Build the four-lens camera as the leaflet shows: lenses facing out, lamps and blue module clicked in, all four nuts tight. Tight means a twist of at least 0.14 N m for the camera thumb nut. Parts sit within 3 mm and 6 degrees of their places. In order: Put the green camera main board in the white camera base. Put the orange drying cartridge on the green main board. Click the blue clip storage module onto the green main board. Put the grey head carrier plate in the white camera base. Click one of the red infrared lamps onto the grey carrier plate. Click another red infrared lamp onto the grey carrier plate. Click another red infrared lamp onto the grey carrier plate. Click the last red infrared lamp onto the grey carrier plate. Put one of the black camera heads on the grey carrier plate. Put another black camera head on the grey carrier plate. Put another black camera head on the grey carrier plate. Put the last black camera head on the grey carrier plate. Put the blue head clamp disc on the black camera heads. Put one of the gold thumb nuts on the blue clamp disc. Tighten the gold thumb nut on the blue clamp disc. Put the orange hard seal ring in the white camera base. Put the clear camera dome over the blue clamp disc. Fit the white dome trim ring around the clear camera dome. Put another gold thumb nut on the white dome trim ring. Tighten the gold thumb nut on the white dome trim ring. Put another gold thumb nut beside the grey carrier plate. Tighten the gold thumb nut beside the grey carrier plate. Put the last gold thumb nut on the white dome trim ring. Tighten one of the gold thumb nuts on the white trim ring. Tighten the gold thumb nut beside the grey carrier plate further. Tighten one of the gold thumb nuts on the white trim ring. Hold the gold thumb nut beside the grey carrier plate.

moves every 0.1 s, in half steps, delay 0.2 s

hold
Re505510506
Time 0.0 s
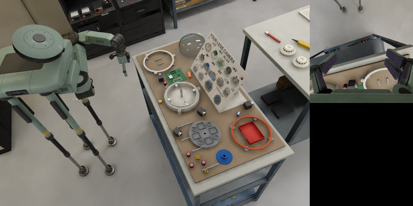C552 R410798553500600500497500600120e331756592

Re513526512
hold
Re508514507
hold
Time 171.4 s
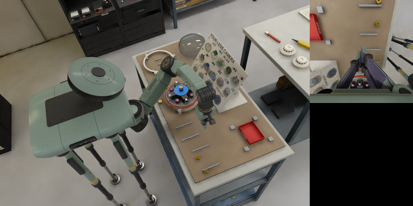C552 R526777420500600500406500466000e489746497

B499509500
B499512500
B499515501
B499518501
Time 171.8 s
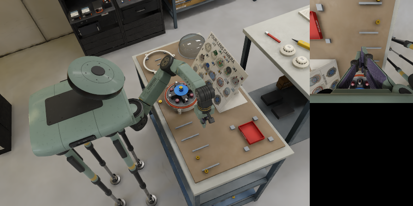C552 R525777424500600500406500466000e488746500

B499521500
B499524500
B499526501
B499529501
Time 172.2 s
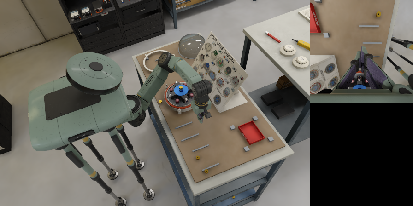C552 R522777432500600500406500466000e485746508

B499532501
B498534500
B498536500
B498537501
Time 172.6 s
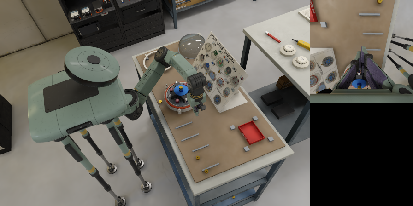C552 R517777443500600500406500466000e481746518

B498539501
B498542501
B498543501
B498544501
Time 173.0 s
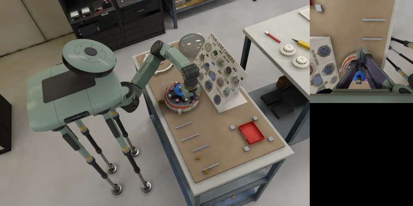C552 R511777458500600500406500466000e475746532

B498545501
B498546501
B498546501
B498547501
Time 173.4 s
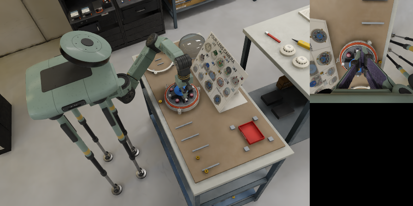C552 R504777476500600500406500466000e468746550

B498546501
B497546501
B497547501
B498546501
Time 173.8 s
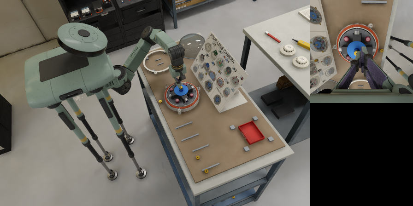C552 R496777497500600500406500465000e458746573

B498546501
R500500500 B498543501
B498543501
B498542501
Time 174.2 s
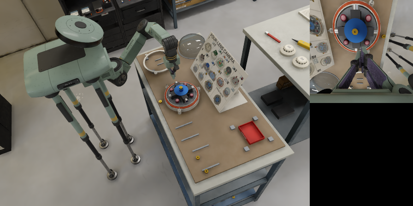C552 R489777513500600500406500465000e452746587

B498541501
B498538501
B498537500
B498534500
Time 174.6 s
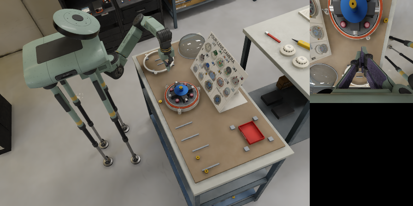C552 R482777529500600500406500465000e445746604

B499532501
B499530501
B499527501
B498525500
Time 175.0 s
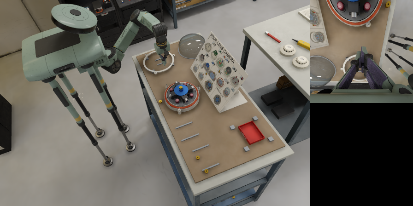C552 R476777544500600500406500465000e438746620

B499522500
B499519500
B499516501
B499513501
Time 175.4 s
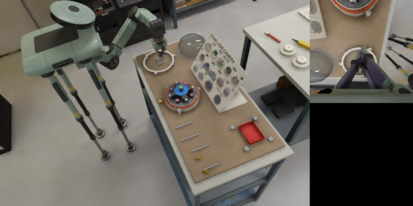C552 R473777552500600500407500465000e435746627

B500510500
B500507500
hold
hold
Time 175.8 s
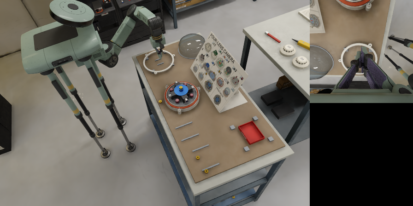C552 R471777557500600500407500464000e432746633

hold
hold
hold
R516502509500488500500
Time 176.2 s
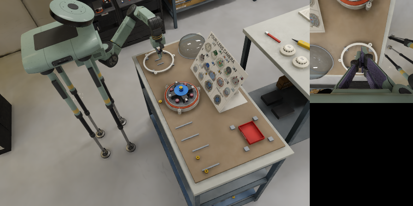C552 R470777558500600500407500464000e432746634

R536506519499474502500
R562512531499458502500
R580514541499444502500
R589516546498438501500
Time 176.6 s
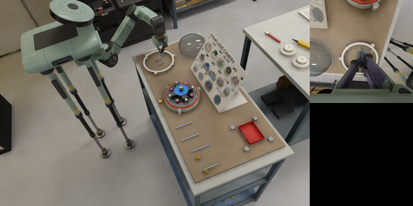C552 R476778560499600500412499453000e432746634

R592516547498436501500
R596518550498434501500
R594516549498436499500e531528488
R594516547496436499500e538534486
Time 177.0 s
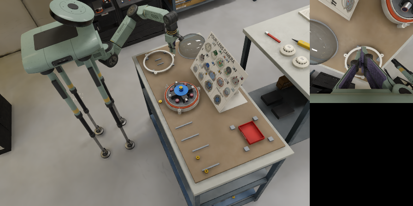C552 R494781570497600497442496419000e433746632

R594518547496434499500e534524479
R592518547498434499500
R594518547499436498500
R587516543499442498500
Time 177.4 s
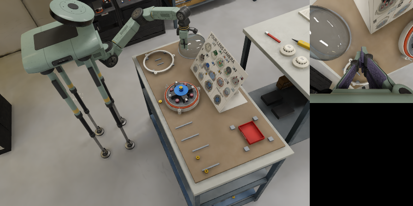C552 R514785580498600494485493401000e440751628

R576514540499448498500
R555510527499462498500
R537506517499474498500
R519502508501486498500
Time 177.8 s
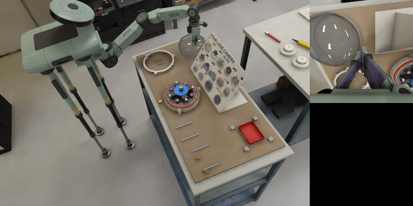C552 R531788589501600492525492404000e447754620

hold
hold
hold
R504510493
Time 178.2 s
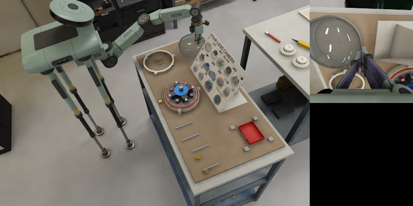C552 R535789590502600492534492406000e450755616

R507522485
R509538476
R510550474
R506560479
